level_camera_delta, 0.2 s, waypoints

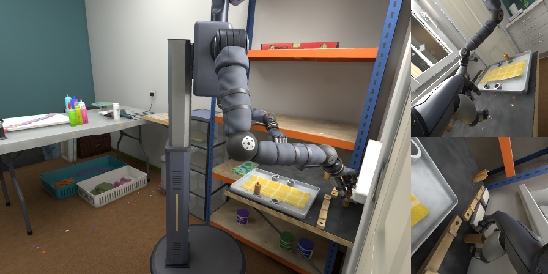R 548 440 746, 41 87 -28, 61 -3 79, 38, tips 15 20 124, 23 73 125, 6 73 126, -10 40 66, -21 39 59. L 365 392 1045, 4 90 -43, -8 44 90, 21, tips 15 -22 124, 15 -72 125, 7 -43 74, -10 -40 66, -21 -39 60. Base. Camera 482, 1 29 96, 100 -4 0

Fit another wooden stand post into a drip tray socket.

R500500500500500500491t500505500i500496500m500494500r500500500l500500499 L500500500500500500499t500500500i500500500m500500500r500500500l500500500 B500500500
